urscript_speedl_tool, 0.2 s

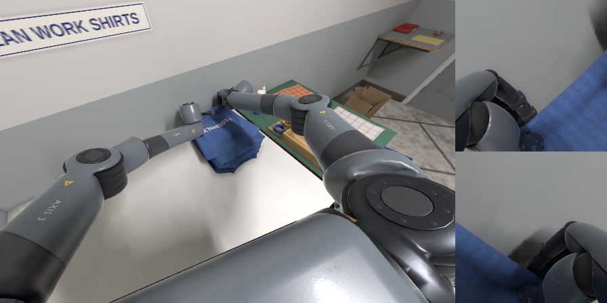R -32 533 733, -14 97 21, -56 -25 79, 3, tips 16 40 121, 25 58 125, 6 60 124, -13 55 122. L -189 532 615, -11 96 24, 40 27 -87, 3, tips 18 -40 122, 25 -60 125, 6 -59 125, -13 -52 121. Base. Head -20 53. Camera 625, 0 80 61, 100 0 0

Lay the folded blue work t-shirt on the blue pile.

speedl(in_tool([0.001, 0.009, 0.018, -0.01, 0.00, 0.08]), a=5) # right
rq_move(255) # right
set_thumb([0.000, 0.000, 0.000]) # right
set_index([0.000, 0.000, 0.000]) # right
set_middle([0.000, 0.000, 0.000]) # right
set_ring([0.000, 0.000, 0.000]) # right
speedl(in_tool([-0.005, -0.013, 0.015, 0.00, 0.00, 0.00]), a=5) # left
rq_move(255) # left
set_thumb([0.000, 0.000, 0.000]) # left
set_index([0.000, 0.000, 0.000]) # left
set_middle([0.000, 0.000, 0.000]) # left
set_ring([0.000, 0.000, 0.000]) # left
set_base([0.000, 0.000, 0.00])
set_head([0.00, 0.00])
